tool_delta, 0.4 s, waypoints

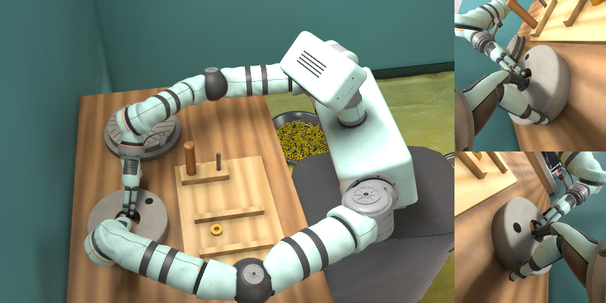R -245 971 724, -17 98 -7, 1 -6 -100, 81, tips 13 -6 105, 18 90 104, 4 85 105. L -247 970 588, -16 99 4, -2 4 -100, 72, tips 13 0 106, 17 -85 105, 4 -84 105. Base. Camera 1012, 0 74 67, 100 0 0

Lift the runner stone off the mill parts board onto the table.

R497500471501500500498t500500500i500494501m500500499 L496501473500500500499t500499500i500500500m500500500 B500500500
